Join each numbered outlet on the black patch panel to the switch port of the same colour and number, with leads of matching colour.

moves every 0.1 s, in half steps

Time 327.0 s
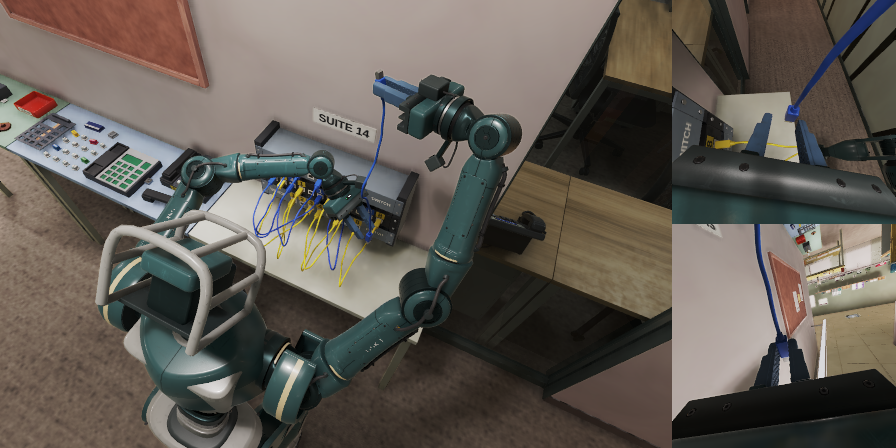C554 R520600397429512570430500429013e543659326 L525712397556571457434507425034e420683417

L496500482497498508500
L509500478497498508500
L515500480
L512500488
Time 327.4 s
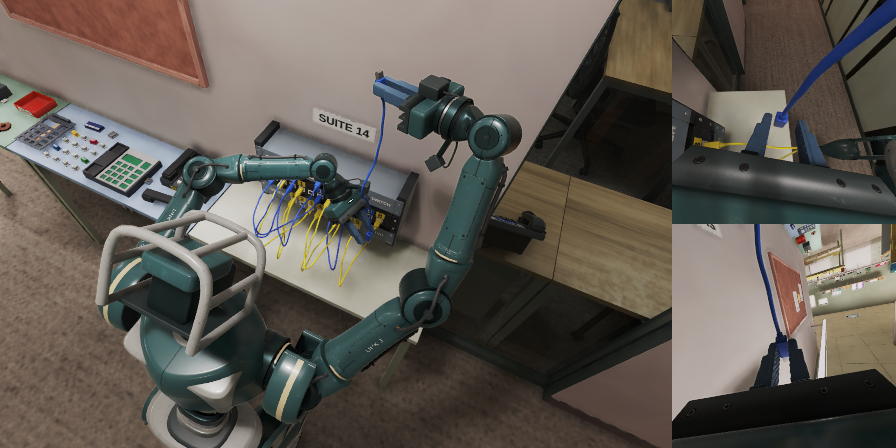C554 R520600396429512570430500429013e543659326 L526712393553573456434503425034e422682416

L506498495
hold
hold
L500500500500500500466
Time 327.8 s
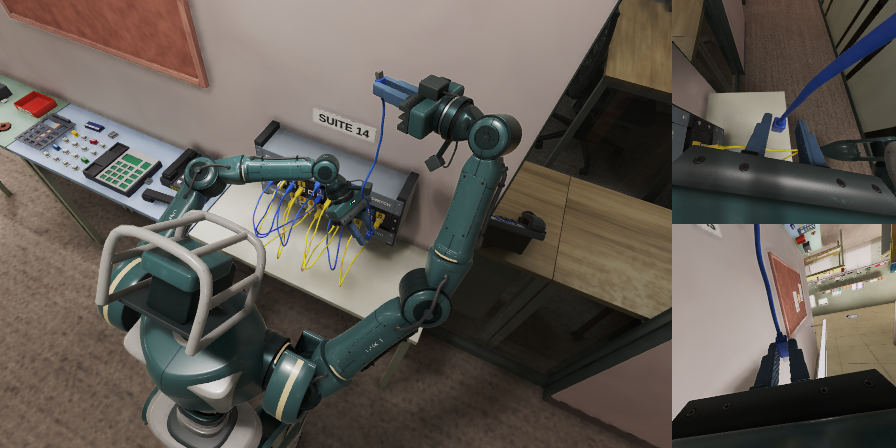C554 R520600396429512570430500429013e543659326 L527712392553573456434503425034e423682415

hold
hold
hold
hold
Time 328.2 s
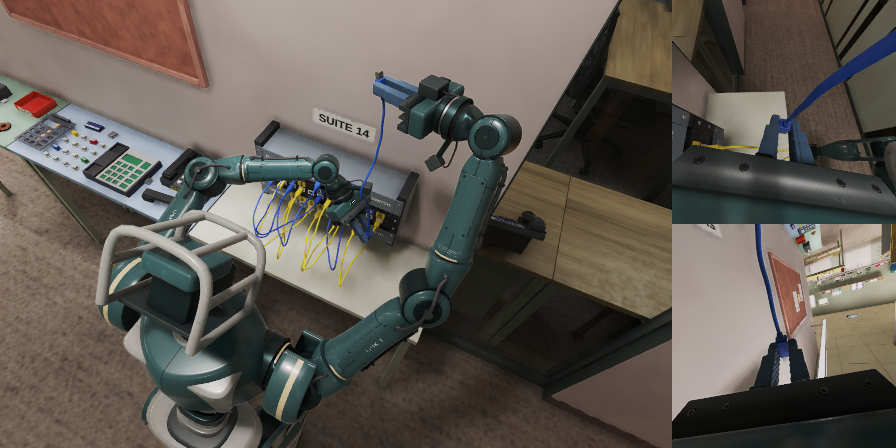C554 R520600396429512570430500429013e543659326 L527712392553573456434503425014e423682415

hold
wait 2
R507518496499502498500 L495508507507504501500
R517542494498504496500 L490516516512508503500
R530572488493508495500 L487520520521512506500
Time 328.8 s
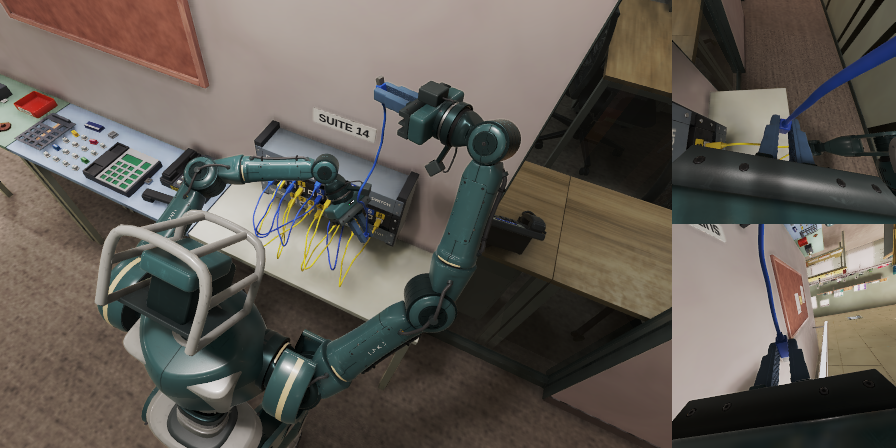C554 R522604396430513571429500430013e547663323 L525714394551575458432506427014e423682415

R537596484488514490500 L487520520528516507500
R540606481484518486500 L486518518532520507500
R540608481481522485500e539548434 L486516518534520506500
R539606483479524484500e528538438 L488516517532520507500
